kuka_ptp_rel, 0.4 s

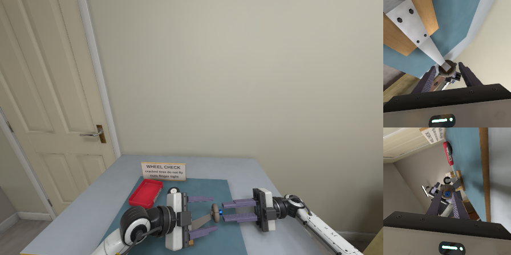R joints 15 42 -13 75 -46 84 23, 454 -204 93, 11 99 0, -45 5 -89, 32. L joints 33 14 -48 105 -126 53 116, 458 -148 96, 26 -86 -44, 77 -9 63, 74. Torso joints 377. Base. Camera 161 -18 537, 92 -19 -35, -20 -98 0

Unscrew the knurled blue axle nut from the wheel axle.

R: PTP_REL {A1 0.05, A2 -0.05, A3 -0.03, A4 0.01, A5 -0.04, A6 -0.05, A7 0.03}
R: GRIP(28.2)
L: PTP_REL {A1 0.11, A2 -1.36, A3 -0.60, A4 -1.84, A5 -0.57, A6 -0.79, A7 -0.54}
L: GRIP(47.0)
